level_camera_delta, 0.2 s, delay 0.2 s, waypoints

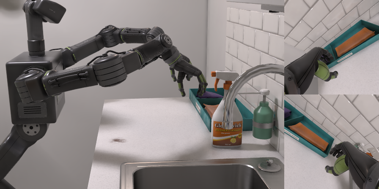R 180 373 1443, 6 100 1, 100 -6 6, 45, tips 15 17 124, 21 76 125, 4 77 126, -13 77 122, -28 79 110. L 168 373 1704, 5 100 1, -100 5 -7, 44, tips 15 -17 124, 21 -76 125, 4 -77 125, -13 -77 122, -28 -79 109. Base. Camera 1438, 0 25 97, 100 2 0

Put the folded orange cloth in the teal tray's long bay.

done
